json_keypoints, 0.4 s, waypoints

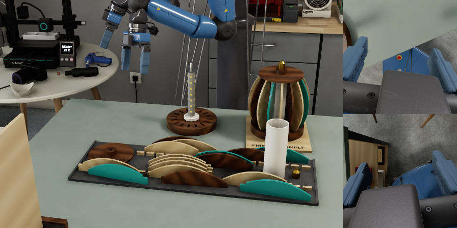R 408 -40 1029, 40 -13 -91, -32 -95 0, 94. L 371 243 1007, 18 21 -96, 38 -92 -13, 94. Base. Camera 755 1780 1593, -28 -85 -43, -94 33 -2
{"right": {"points": [360.2, -23.5, 1137.3, 426.5, 14.5, 1028.7, 390.4, -93.6, 1028.6]}, "left": {"points": [348.8, 217.6, 1121.9, 392.1, 190.6, 999.3, 349.2, 295.2, 1014.1]}, "base": [0.0, 0.0, 0.000]}

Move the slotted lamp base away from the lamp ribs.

{"right": {"points": [358.9, -23.1, 1137.8, 425.4, 14.9, 1029.2, 389.2, -93.2, 1029.1]}, "left": {"points": [315.1, 228.8, 1133.2, 363.1, 250.7, 1021.2, 330.1, 299.6, 1032.8]}, "base": [-0.2, 0.1, 0.000]}
